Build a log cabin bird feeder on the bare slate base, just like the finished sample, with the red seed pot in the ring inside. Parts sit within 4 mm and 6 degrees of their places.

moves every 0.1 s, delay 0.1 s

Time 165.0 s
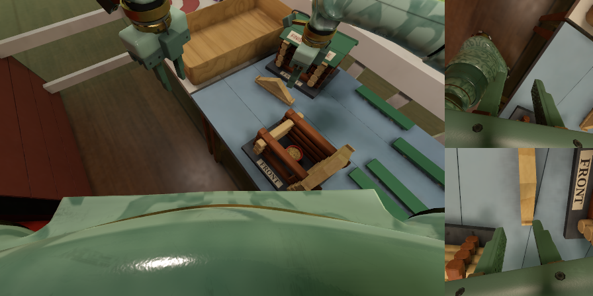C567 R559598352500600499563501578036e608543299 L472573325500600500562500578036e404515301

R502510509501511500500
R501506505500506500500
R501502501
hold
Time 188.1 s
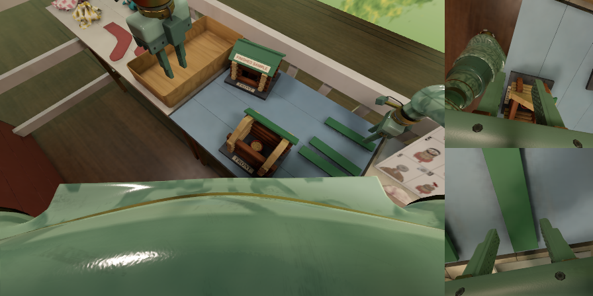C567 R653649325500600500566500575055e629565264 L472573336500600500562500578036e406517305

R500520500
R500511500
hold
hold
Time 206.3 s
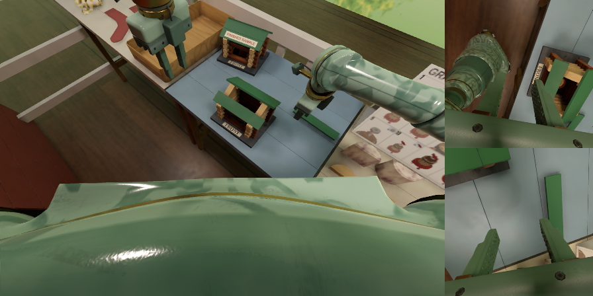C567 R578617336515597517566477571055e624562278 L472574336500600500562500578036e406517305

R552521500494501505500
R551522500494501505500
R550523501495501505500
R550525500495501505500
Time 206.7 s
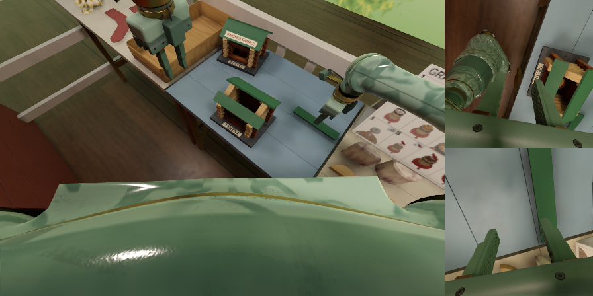C567 R603628336506600508569490572055e630559269 L472574336500600500562500578036e406517305

R550526500494501505500
R544525500495501504500
R535522501496501503500
R522516500
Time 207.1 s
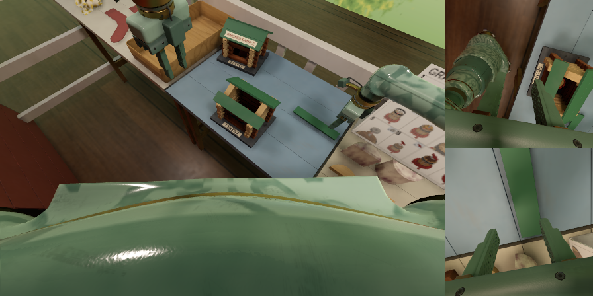C567 R620639336500600500570500571055e629561268 L472574336500600500562500578036e406517305

R510507499499500500500
hold
R499499500
hold
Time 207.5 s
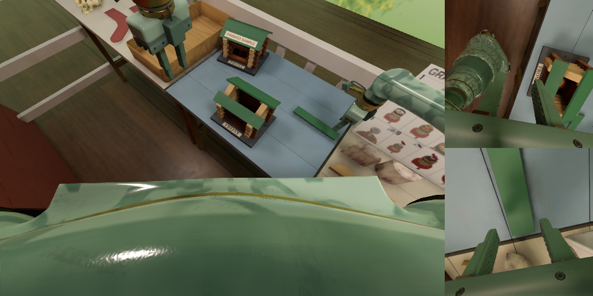C567 R622639336500600500570500571055e629562268 L472574336500600500562500578036e406517305

hold
hold
R499499500
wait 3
R494514506
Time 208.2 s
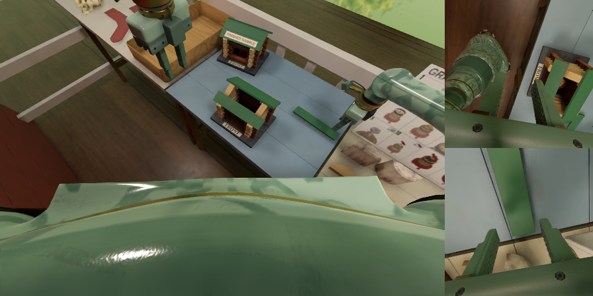C567 R622639337500600500570500571055e629562268 L472574336500600500562500578036e406517305

R489529511500501501500
R490534509
R496530503
R499520500
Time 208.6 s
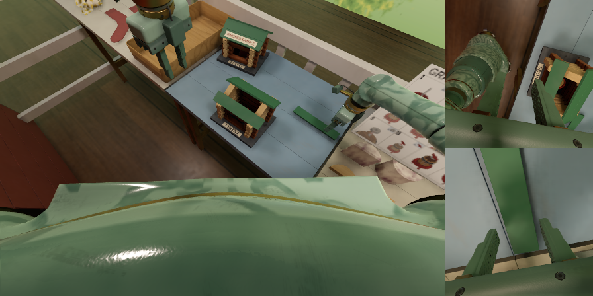C567 R618650340499600499571501571055e623569273 L472574336500600500562500578036e406517305

R500510499
hold
R500501500
R500500500
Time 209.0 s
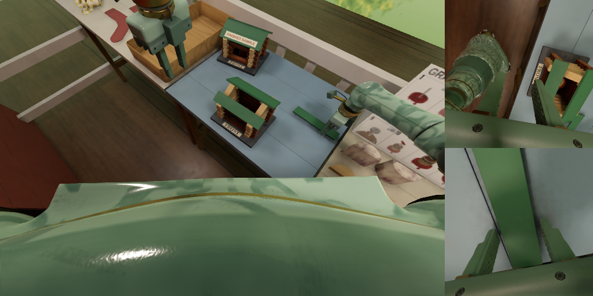C567 R618655340499600500571501571055e622571273 L472574336500600500562500578036e406517305

R500500500500500500460
R500500499500500500460
R500499499500500500460
R500499500500500499490
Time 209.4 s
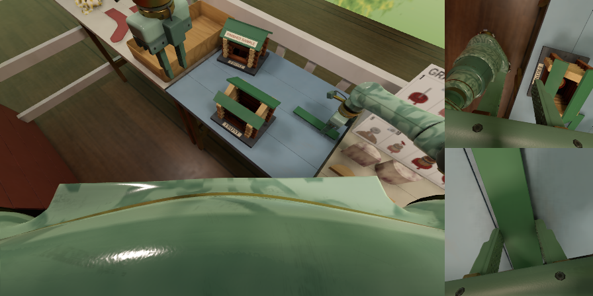C567 R618655340499600500571501571043e622571273 L472574336500600500562500578036e406517305

R500499500500500499490
R499500500500500500490
hold
hold
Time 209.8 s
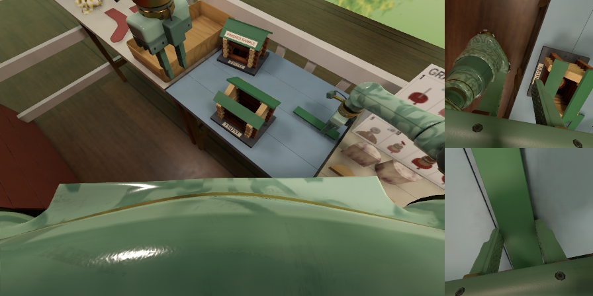C567 R618655340500600500571500571043e622571274 L472574336500600500562500578036e406517305

hold
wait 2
R496487499501500499500
R490473499
R480463500502499498500
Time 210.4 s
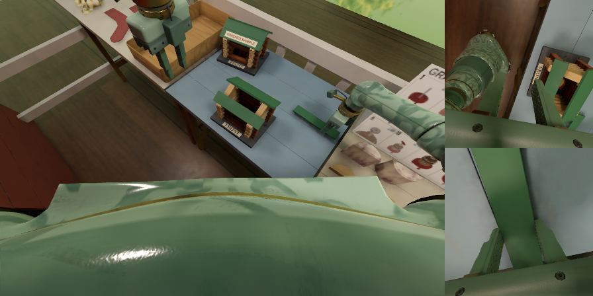C567 R615648340501600501571498570043e624568272 L472574336500600500562500578036e406517305

R472460500503499498500
R467459500503499498500
R466460500503499498500
R465460500503499497500
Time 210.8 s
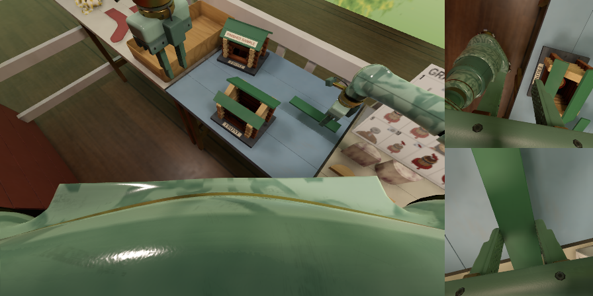C567 R604633340505600506570493571043e627562271 L472574336500600500562500578036e406517305

R464461500503499497500
R464462500503498497500
R463463500504498497500
R460466501504499496500
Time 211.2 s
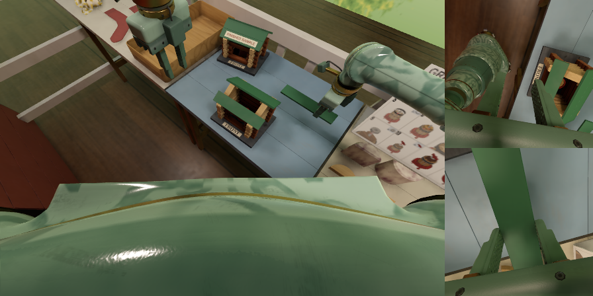C567 R589617340509599512568485572043e626559275 L472574336500600500562500578036e406517305

R457471501504499496500
R453475501505498496500
R452478500505498495500
R452482500505499495500
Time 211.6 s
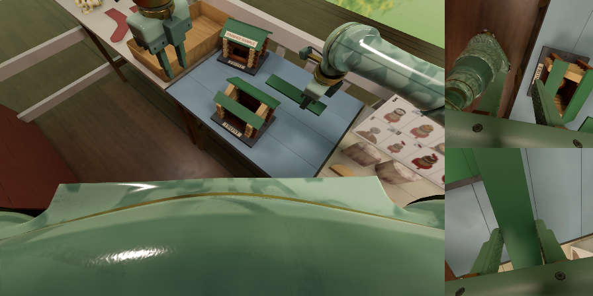C567 R570606340515597519565476572043e619559287 L472574336500600500562500578036e406517305

R450485500505499495500
R450493500505498495500
R449501500505498496500
R451510500505498496500
